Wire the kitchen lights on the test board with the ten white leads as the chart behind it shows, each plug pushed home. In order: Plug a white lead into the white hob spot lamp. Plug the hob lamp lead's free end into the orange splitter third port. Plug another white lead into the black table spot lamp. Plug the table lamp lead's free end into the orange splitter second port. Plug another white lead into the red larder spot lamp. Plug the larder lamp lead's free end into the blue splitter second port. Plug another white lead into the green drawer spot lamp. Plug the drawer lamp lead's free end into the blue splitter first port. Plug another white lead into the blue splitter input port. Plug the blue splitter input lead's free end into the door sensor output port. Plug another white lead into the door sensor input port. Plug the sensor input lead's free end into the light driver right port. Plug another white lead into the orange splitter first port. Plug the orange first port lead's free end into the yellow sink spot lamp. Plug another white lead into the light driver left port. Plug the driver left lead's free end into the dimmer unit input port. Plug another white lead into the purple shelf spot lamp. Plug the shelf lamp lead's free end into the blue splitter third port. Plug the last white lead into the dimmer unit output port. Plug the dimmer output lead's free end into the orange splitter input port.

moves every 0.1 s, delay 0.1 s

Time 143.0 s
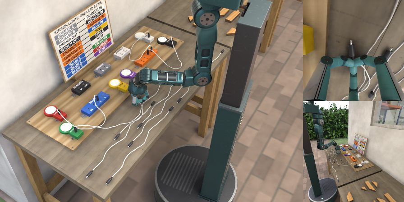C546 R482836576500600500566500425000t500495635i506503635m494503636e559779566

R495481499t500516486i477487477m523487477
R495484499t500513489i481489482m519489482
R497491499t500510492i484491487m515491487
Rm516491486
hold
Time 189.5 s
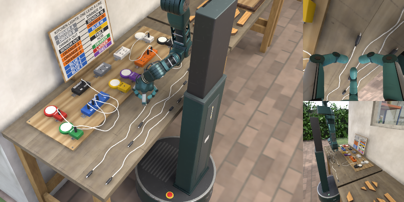C546 R491823567500600500584500445029t500477637i520511636m480512636e539774613

R504519505500492500500t500502500i498499500m502499500
R504522506500491500500t500502499i497498499m503498499
R503523505500492500500t500505497i494496496m506497496
R502520503499495500500t500499500i500500501m500500501
R501514501t500498501m498501501
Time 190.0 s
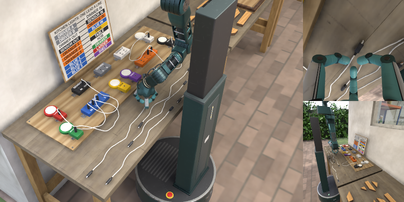C546 R493835569500600500591500458018t500482635i515508634m485508634e543771618

R501508500
R500504500
hold
hold
hold
R500500500t500505500i495497500m504498500
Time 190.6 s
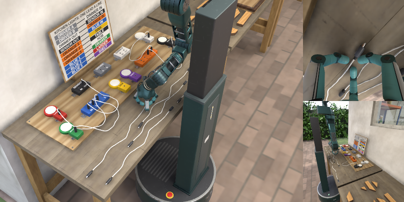C546 R493838569500600500591500458024t500479636i517510637m482510636e543771618

R500501500
Rt500505500m504498500
Rt500504500i495497499m504498500
Rt500504500i495497500m504498500
Rt500504500m504498500
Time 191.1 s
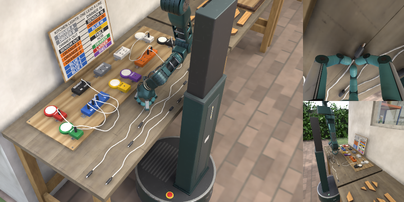C546 R493838569500600500591500458011t500486636i511507636m487508636e543771618

Rt500504500i496497500m504498500
Rt500505500i495497500m504498500
Rt500505500m505497500
Rt500501499i495497499
Ri498499499m506497499
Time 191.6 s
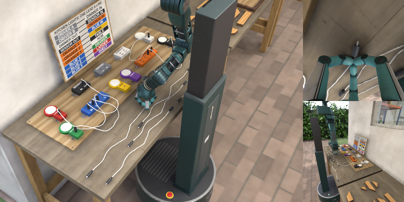C546 R493838569500600500591500458003t500490638i508504638m491505638e543771618

Ri498499498m506496498
R500497500m506496498
R500492500t500506496i492495494m507496494
R498486500t500516488i480489481m518489480
R497482501t500523479i472484467m526485466
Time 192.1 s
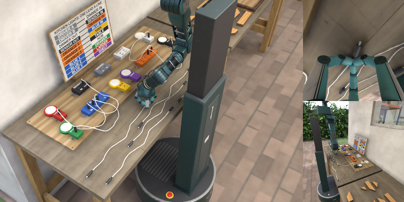C546 R493835569500600500591500458000t500489637i506504637m494503638e543771618

R496482501t500522480i473484468m526485467
R495485501m527485467
R496491500t500520483i475485471m526485470
R499497500t500517486i478487477m523487476
Rt500514489i481489482m519489481
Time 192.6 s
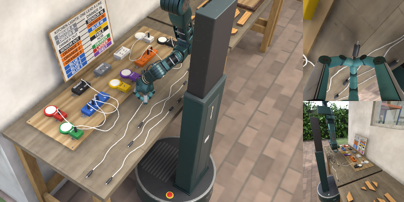C546 R491828570500600500591500458000t500491636i505503636m494503637e545771617

Rt500512491i484491485m517490484
hold
R495497501499502500500
R486492503497505500500
R475486506494509501500
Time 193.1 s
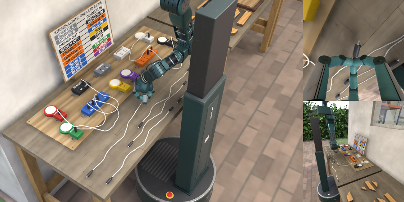C546 R489827570500600498590499456000t500491636i505503636m494503637e545771616

R464481508491513502500
R456477510489516503500
R450474513489519504500
R446474514488520506500t500514489i482489482m519489481
R444477514488521507500t500516486i479488478m521488477
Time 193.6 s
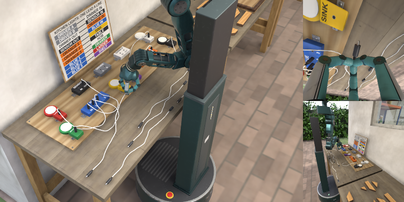C546 R467815575492598481574493433000t500491636i505503636m494503637e547776596

R443482515489521507500t500519484i476486474m524486473
R443488514489520508500t500521482i474485470m526485469
R441491514490521509500t500522479i472484466m528484465
R441494513491521510500t500524477i471483463m529483462
R441496513491521511500
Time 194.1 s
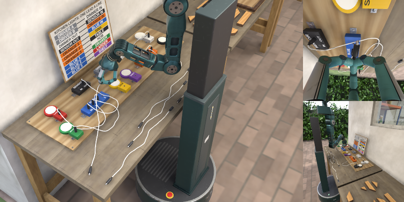C546 R434807582468589468545485412000t500492636i505503636m494503637e524779587

R441496512492520512500
R441496512493520512500
R441497512494521512500
R445503512495521513500
R453515511497519513500
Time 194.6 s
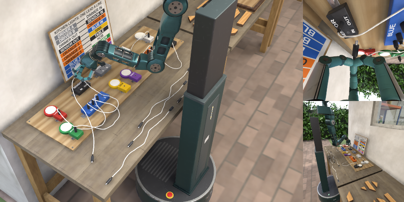C546 R401805589438574474513477404000t500492636i505503636m494503637e504777587

R466524509498516511500
R484522504498511508500
R497516501499507505500
R502509500i471483462
hold
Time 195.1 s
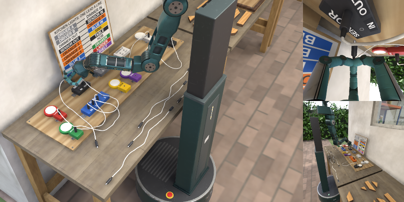C546 R388814593423563487495474404000t500492636i505503637m494503637e498775586

R501501499
hold
hold
hold
hold
hold
